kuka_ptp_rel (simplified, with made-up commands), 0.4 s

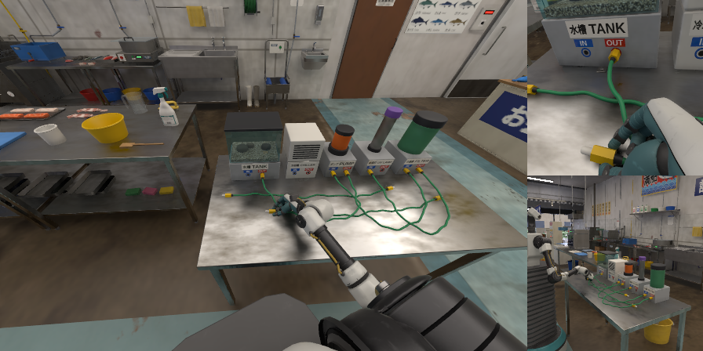R joints -6 27 108 39 -48 43, 468 -273 15, 24 63 -74, 92 -40 -4, 7, tips 15 31 125, 16 63 126, 6 43 74, -10 40 65, -21 39 59. Torso joints 354. Base. Head -24 42. Camera 81 -38 659, 66 -30 -69, -41 -91 1

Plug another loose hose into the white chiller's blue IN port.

GRIP(0.0)
SET_thumb({thumb_x 1.6, thumb_y 15.1, thumb_z -6.6})
SET_index({index_x 2.7, index_y -15.2, index_z -7.1})
SET_middle({middle_x 0.1, middle_y 0.1, middle_z -4.2})
SET_ring({ring_x 0.0, ring_y 0.1, ring_z -4.3})
SET_little({little_x 0.7, little_y 1.1, little_z -4.5})
